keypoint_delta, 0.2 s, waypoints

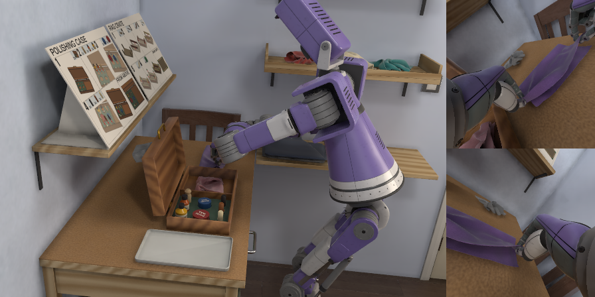R 53 781 1890, -45 88 16, -83 -48 30, 0, tips 15 42 122, 17 54 125, 7 45 63, -10 43 56. L 18 782 1673, -15 99 8, 87 17 -46, 0, tips 15 -41 123, 17 -54 124, 6 -45 62, -10 -43 56. Base. Camera 826, 2 39 92, 100 -5 0

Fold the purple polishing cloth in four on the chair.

R507510499499500501499500501t502513495i503484493m500499500r500500500 L501509502508501495508503493t502485494i503516493m500500500r500500500 B500500500
